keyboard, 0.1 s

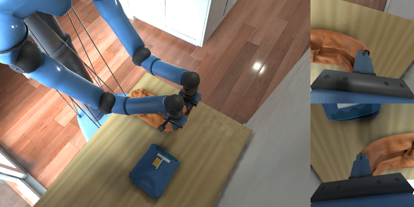R 50 1004 396, 5 100 -3, -84 6 55, 3. L 122 1003 503, 5 100 -4, 83 -6 -55, 3. Base. Camera 1135, -4 89 46, 100 5 0

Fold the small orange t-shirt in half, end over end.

R> a9 r7 w6 k1 l1 x1 L> a9 r6 w6 k1 l1 x2
